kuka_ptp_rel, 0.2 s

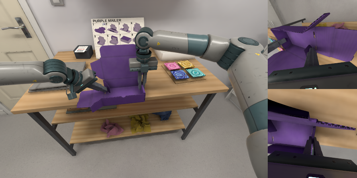R joints 95 31 -88 101 -85 94 -109, 601 -129 44, -1 0 -100, -2 -100 0, 9. L joints 103 44 -109 119 -106 39 -91, 623 77 33, 38 -53 -76, 2 82 -57, 0. Torso joints 530. Base. Camera 137 -13 462, 73 -12 -67, -16 -99 0

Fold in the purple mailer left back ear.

R: GRIP(0.0)
L: PTP_REL {A1 -1.37, A2 -1.96, A3 0.81, A4 -1.00, A5 -4.75, A6 0.76, A7 4.07}
